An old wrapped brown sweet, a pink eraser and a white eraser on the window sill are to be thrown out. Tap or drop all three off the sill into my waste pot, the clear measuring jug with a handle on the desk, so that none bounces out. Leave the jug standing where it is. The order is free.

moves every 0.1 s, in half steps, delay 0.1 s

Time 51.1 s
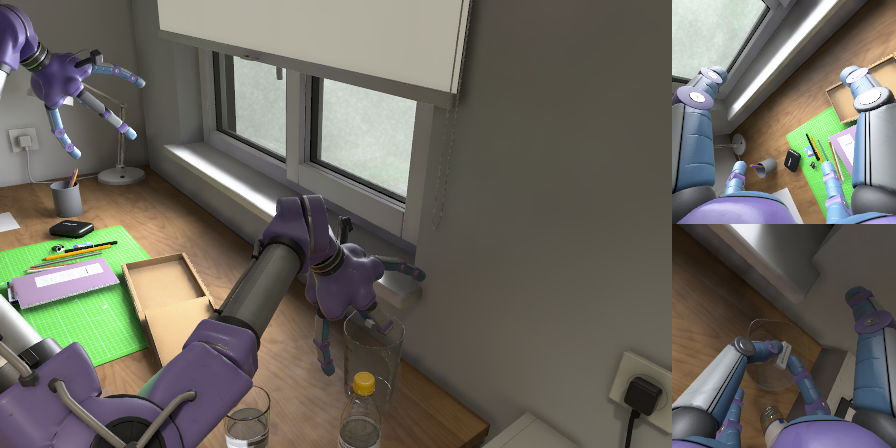C525 R523635436548582532555500417013t500484679i616500677m501517679r384500677 L369575542540573556571514431195t500610679i610500679m500390679r390500679

Ri509500495r491500496
Ri506500497m500496498r495500497
Rt500501500i498500501m500499500r502500501
Rt500499500i494500503m500501500r506500503
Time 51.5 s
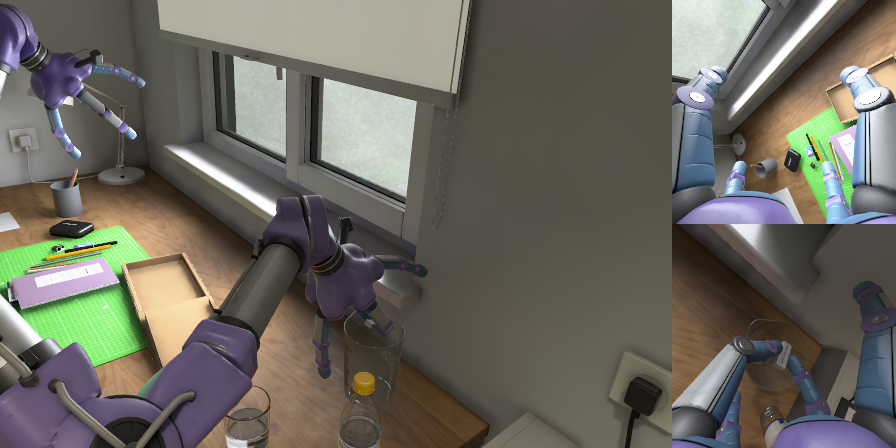C525 R523635436548582532555500417014t500484679i623500673m501518679r377500674 L369575542540573556571514431195t500610679i610500679m500390679r390500679

Rt500497500m500503500
Rt500495500m500505500
Rt500482499i512500494m500517499r488500493
Rt500484500i520500489m500515500r483500490
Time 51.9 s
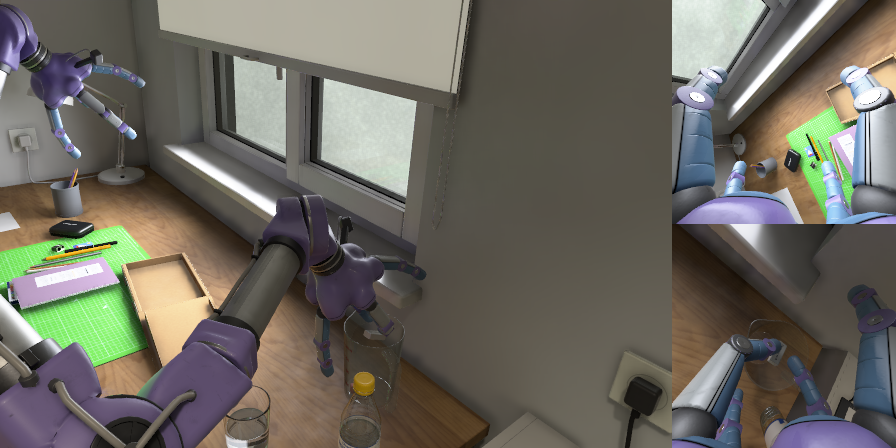C525 R523635436548582532555500417027t500477679i619500675m501523679r381500676 L369575542540573556571514431195t500610679i610500679m500390679r390500679

Ri517500490r479500487
Ri516500489r484500489
Ri511500491m499501500r489500491
Rr493500494
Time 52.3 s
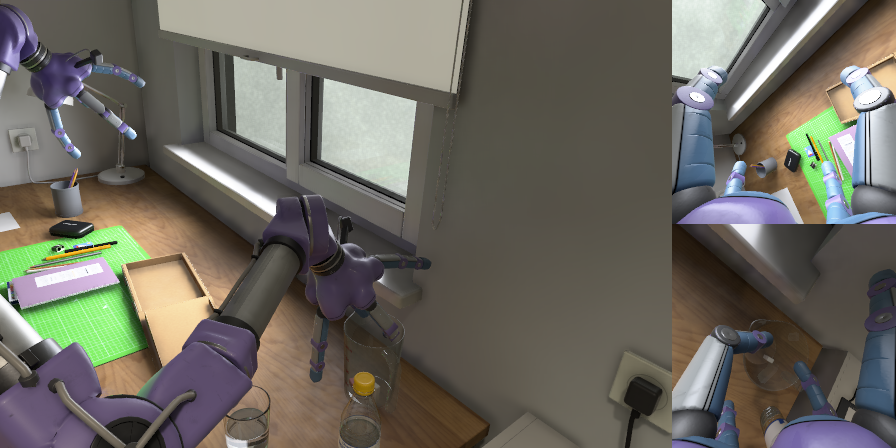C525 R523635436548582532555500417050t500465679i640500663m501535679r360500663 L369575542540573556571514431195t500610679i610500679m500390679r390500679

Ri503500497
R499498502i505500496
R492488510501502498500i505500496
R486474522503502495500i505500496
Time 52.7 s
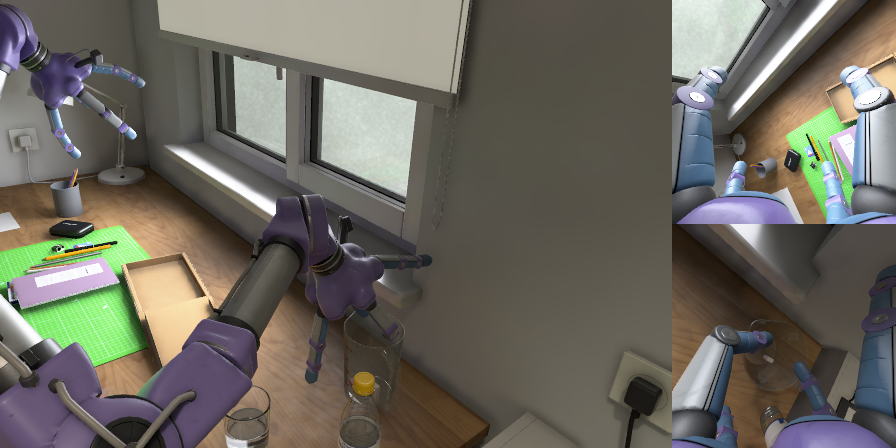C525 R523634437548582532555500417050t500465679i645500659m500534679r354500658 L369575542540573556571514431195t500610679i610500679m500390679r390500679

R472458542507502488500i501500499
R464452560510504485500
R463462571511506488500
R468478574510508490500
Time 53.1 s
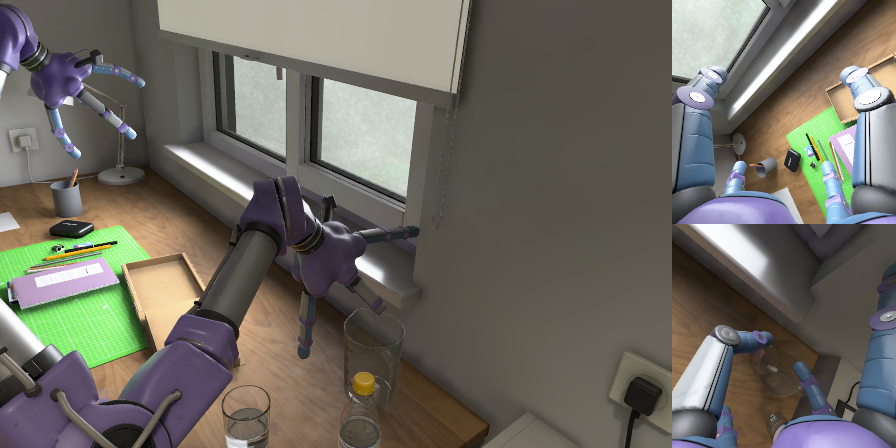C525 R516625448555575536553501415050t500465679i646500658m500534679r354500658 L369575542540573556571514431195t500610679i610500679m500390679r390500679

R472488576509510491500
R473492581507512492500
R477494588506512494500
R476492597506514494500
